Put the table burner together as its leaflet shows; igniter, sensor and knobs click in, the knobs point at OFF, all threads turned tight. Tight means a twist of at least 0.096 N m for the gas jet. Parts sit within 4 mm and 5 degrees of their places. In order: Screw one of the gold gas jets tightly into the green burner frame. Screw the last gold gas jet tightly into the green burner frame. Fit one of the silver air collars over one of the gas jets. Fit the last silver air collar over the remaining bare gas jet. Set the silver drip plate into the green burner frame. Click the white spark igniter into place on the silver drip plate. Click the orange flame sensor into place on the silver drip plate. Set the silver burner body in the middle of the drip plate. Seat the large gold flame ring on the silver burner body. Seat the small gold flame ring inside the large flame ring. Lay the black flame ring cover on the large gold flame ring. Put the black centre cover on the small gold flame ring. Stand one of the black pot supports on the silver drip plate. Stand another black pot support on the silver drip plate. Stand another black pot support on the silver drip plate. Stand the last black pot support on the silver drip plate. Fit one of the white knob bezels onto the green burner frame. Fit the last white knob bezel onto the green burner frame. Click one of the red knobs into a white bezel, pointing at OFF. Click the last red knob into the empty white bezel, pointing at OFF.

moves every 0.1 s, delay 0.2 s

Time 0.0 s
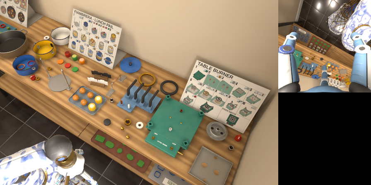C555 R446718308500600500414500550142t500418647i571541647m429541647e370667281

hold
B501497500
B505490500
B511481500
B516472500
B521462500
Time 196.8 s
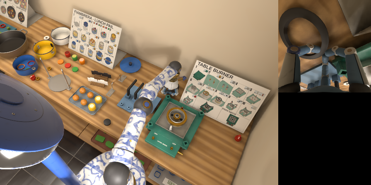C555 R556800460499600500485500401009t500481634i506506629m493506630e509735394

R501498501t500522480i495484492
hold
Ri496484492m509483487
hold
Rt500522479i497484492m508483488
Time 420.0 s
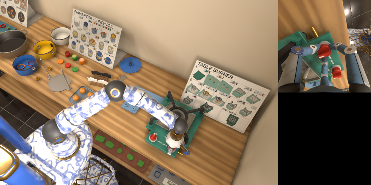C555 R548791361499600498400499493027t500479644i519510644m481511644e479699393

R499497501
R499496501
hold
hold
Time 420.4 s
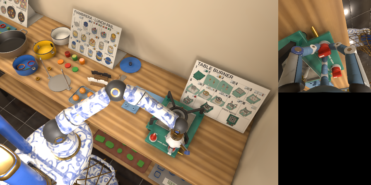C555 R548791361499600498400498493028t500478645i519510645m481511645e478698393

R499499501
R500501501t500517492i479489488m522487487
Rt500506498i492496497m508495497
Rt500499500i501500500m499500500
Rt500499500i501500500m499501500
Rt500498500i501500500m499501500
Rt500498500i501501500m498501500
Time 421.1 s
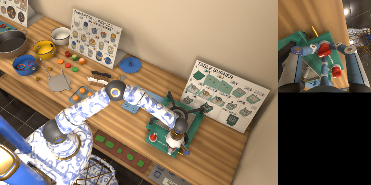C555 R548791361499600498400498493031t500477645i521510645m480511646e478698393

Rt500495500i504503500m495503500
Rt500493501i505505501m494503501
Rt500495501i505505501
Rt500497501i503503501m497502501
hold
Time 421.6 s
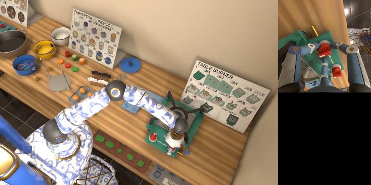C555 R548791361498600498400498493041t500471645i525513645m476514646e478699393

hold
R499489499
R499478499t500498500i502501500m498501500
R497471500
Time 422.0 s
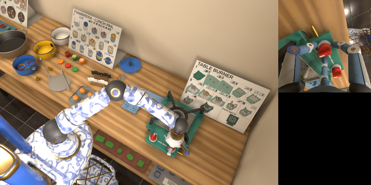C555 R548791361498600498400498493047t500469646i527516646m473516647e479699393

R495471500t500497500i502501500m497501500
R493473500501500500500t500497500i503502500m497502500
R492476500t500497500
R491478500t500496500i504502500m497502500
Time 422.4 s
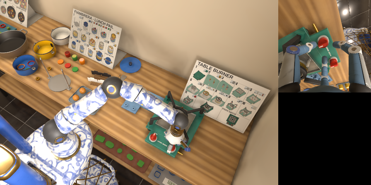C555 R547779361499600498400499493052t500466646i529517646m471517647e475693393

R491479499i502501500
R492480499500500500500t500496500i504502500m496502500
R491480500i502501500m497501500
R491480500501500500500t500495500i505503500m495503500
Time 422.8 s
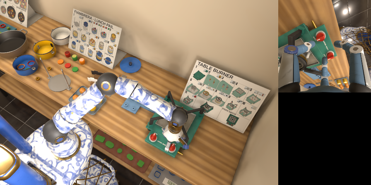C555 R543770361499600499400499493060t500462646i533519646m468519647e471686393

R491480500t500498500i502501500m498501500
R492484500t500495500i505503500m496503500
R493487500e493494503
R496492499500500500500m497502500
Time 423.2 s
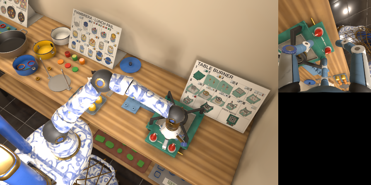C555 R540762361500600500400500493068t500458646i536521646m464521647e466681392

R498497500
hold
hold
hold
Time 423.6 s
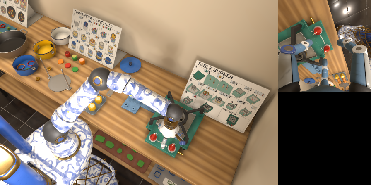C555 R538759361500600500400500493075t500455646i539523646m461523647e464679393

hold
hold
hold
hold
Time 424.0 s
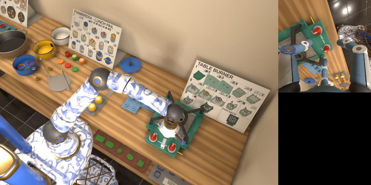C555 R538759361500600500400500493075t500455646i539523646m461523647e464679393

hold
hold
hold
hold
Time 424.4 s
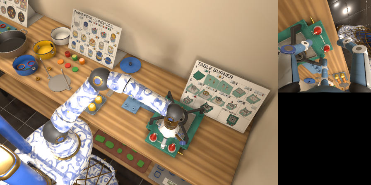C555 R538759361500600500400500493075t500455646i539523646m461523647e464679393

done
